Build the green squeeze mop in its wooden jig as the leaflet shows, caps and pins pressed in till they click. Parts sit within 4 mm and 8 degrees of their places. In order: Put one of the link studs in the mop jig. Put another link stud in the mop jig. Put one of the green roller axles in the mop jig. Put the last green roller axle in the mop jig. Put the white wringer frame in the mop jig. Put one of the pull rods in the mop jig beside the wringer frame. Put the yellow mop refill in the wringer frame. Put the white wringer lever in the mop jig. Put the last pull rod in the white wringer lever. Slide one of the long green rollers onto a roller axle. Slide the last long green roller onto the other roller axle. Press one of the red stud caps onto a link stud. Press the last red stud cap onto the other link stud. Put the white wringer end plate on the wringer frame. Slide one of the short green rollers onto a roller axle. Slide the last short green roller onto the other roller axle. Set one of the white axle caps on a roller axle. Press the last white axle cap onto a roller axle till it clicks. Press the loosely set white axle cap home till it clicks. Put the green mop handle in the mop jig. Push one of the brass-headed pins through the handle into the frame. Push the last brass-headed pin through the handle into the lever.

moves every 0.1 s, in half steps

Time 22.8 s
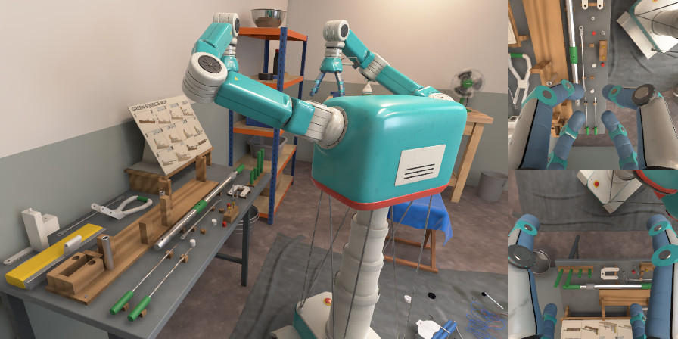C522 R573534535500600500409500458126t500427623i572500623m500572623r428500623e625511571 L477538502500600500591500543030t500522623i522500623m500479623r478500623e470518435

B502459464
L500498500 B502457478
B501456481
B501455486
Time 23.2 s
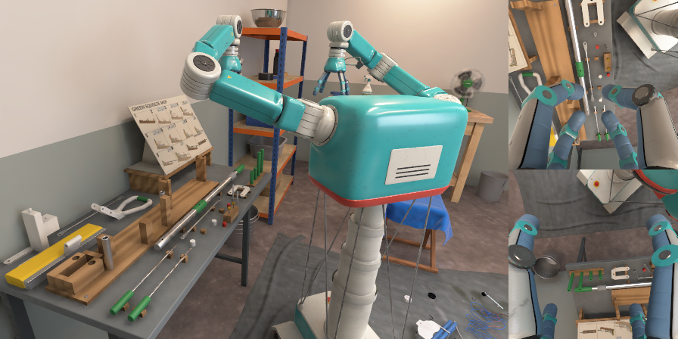C522 R577534539500600500406500466126t500427623i572500623m500572623r428500623e634511570 L478538514500600500594500534030t500522623i522500623m500479623r478500623e465518450

B500454493
B501454497
L501496494 B503454491
B508453489
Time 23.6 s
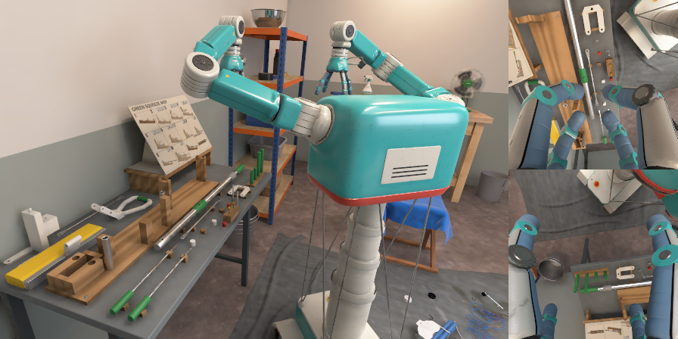C522 R580534541500600501404500471126t500427623i572500623m500572623r428500623e638511570 L480538522500600500596500529030t500522623i522500623m500479623r478500623e463518459

R499500506 B514453488
B519453480
B524452472
B528451464
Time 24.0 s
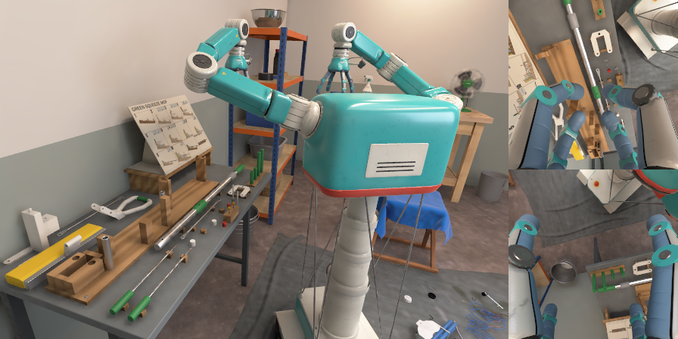C522 R585534554500600501401500483126t500427623i572500623m500572623r428500623e646511574 L484538548500600500599500517030t500522623i522500623m500479623r478500623e459518484

B531451456
R502498502 L502498502 B534450450
L500498500 B538448443
B546449425
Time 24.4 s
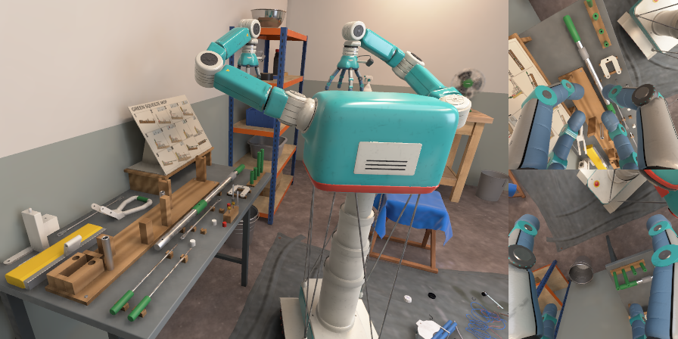C522 R598532563501600503400501500126t500427623i572500623m500572623r428500623e660512581 L497536575500600503600500500030t500522623i522500623m500479623r478500623e462518523

B550454416
L518508548 B547468433
B541475448
B536472442
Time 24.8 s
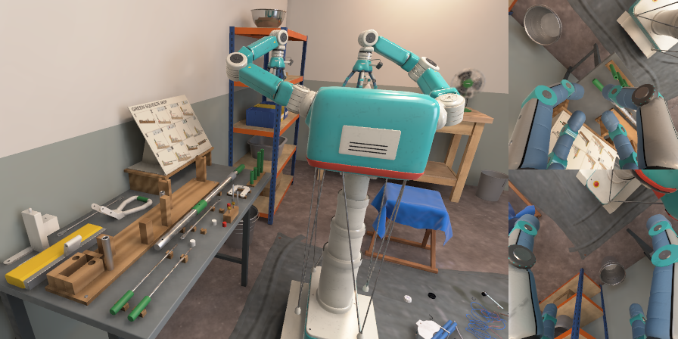C522 R622535594500600499404500528126t500427623i572500623m500572623r428500623e685511584 L529539633500600499596500472030t500522623i522500623m500479623r478500623e478518580

B533467451
L519494506 B530465461
B527466460
B524472468
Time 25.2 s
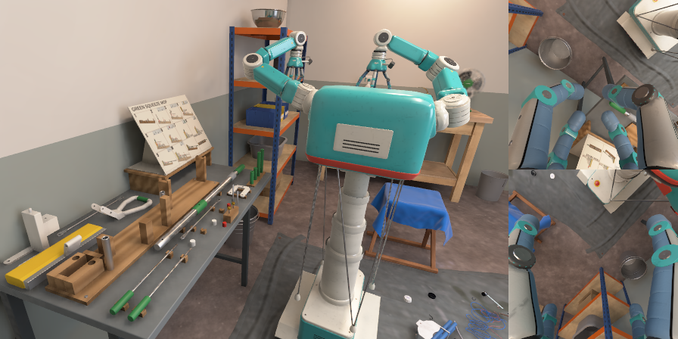C522 R644536605499600499410500544126t500427623i572500623m500572623r428500623e703513581 L557539657498600499590501457030t500522623i522500623m500479623r478500623e501518621

R489496492 B518475485
L459490466 B508473484
B502470489
hold
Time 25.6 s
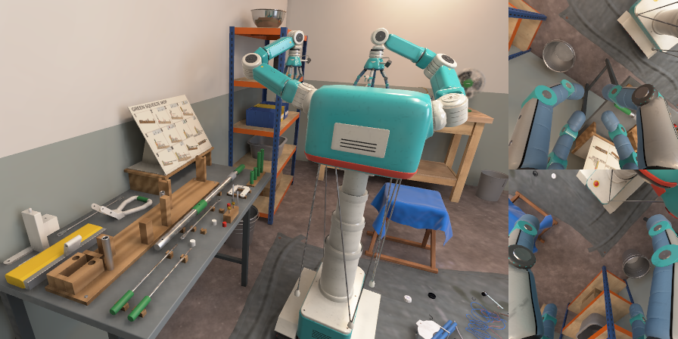C522 R635533600503600502411502545126t500427623i572500623m500572623r428500623e702511585 L550538656502600502590499455030t500522623i522500623m500479623r478500623e502518626

R538506527
hold
hold
hold
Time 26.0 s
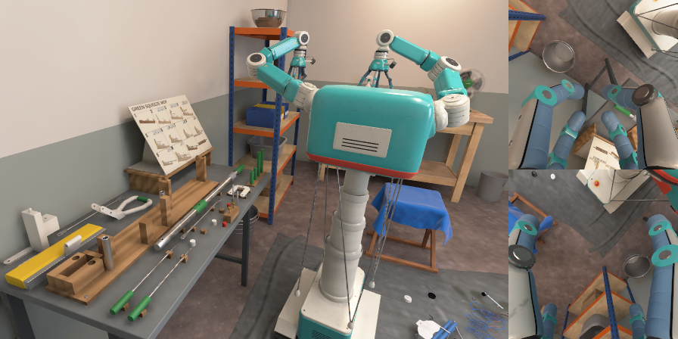C522 R642534603500600500411500546126t500427623i572500623m500572623r428500623e705513584 L557538658500600500589500455030t500522623i522500623m500479623r478500623e505518629

hold
hold
hold
hold
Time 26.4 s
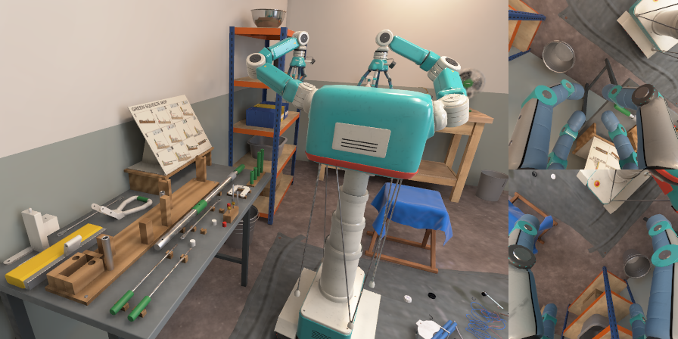C522 R643534603500600500411500546126t500427623i572500623m500572623r428500623e706513584 L558538659499600500589501455030t500522623i522500623m500479623r478500623e505518630

hold
R505502505 L505500505 B500500500
hold
R499498504 L500500502 B501500502
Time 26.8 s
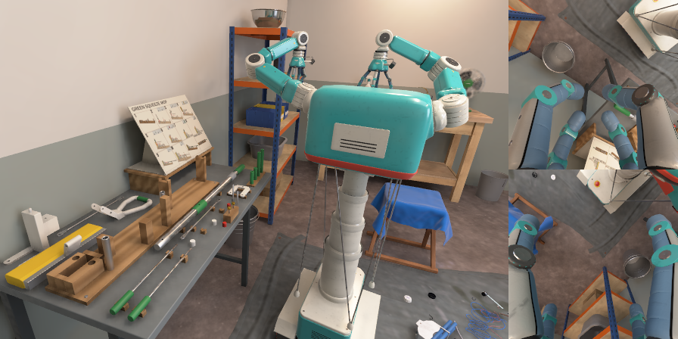C522 R643534602500600500411500546126t500427623i572500623m500572623r428500623e706514583 L558538657500600500589501454030t500522623i522500623m500479623r478500623e505518630

B501500504
B500500505
B499500506
B498500507
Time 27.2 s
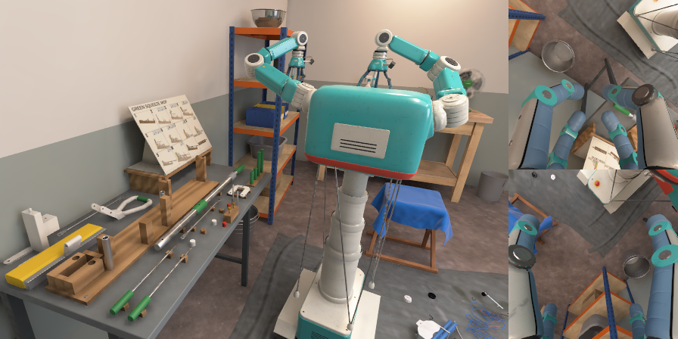C522 R642535602500600500411500545126t500427623i572500623m500572623r428500623e705514582 L556538656500600500589501455030t500522623i522500623m500479623r478500623e504518628

B496499508
B494499507
L496496497500500500500 B493499504
L494494491 B492499505
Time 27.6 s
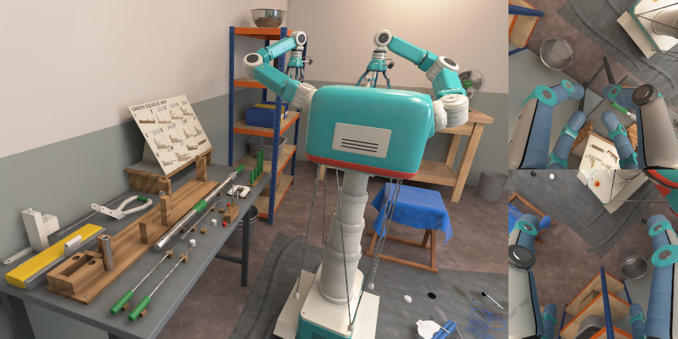C522 R641535601500600500410500544126t500427623i572500623m500572623r428500623e702513581 L555538654499600500590501456030t500522623i522500623m500479623r478500623e500518623

B491499506
R483496495 B489499506
B488500503
B487500502
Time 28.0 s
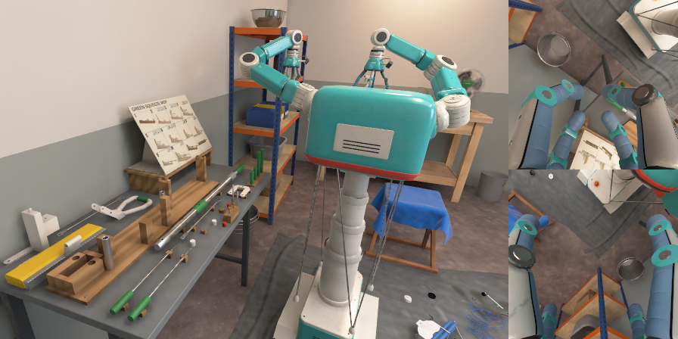C522 R636534595500600501409500542126t500427623i572500623m500572623r428500623e698511580 L548537646500600501591501459030t500522623i522500623m500479623r478500623e494518613

B487500505
B487500508
B487500509
B486501507
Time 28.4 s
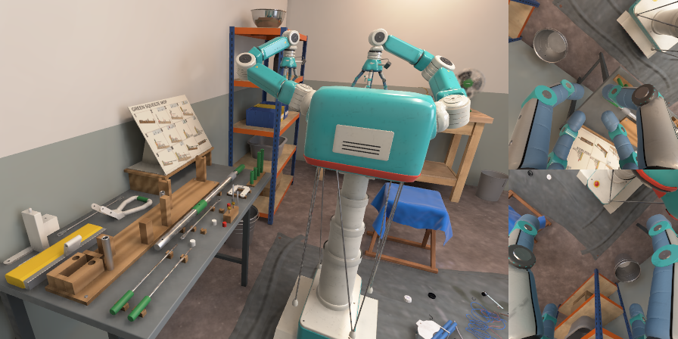C522 R632535592500600500408500540126t500427623i572500623m500572623r428500623e695511576 L543538641500600500592500461030t500522623i522500623m500479623r478500623e490518605

B485501508
B485501510
B485502510
B485502511
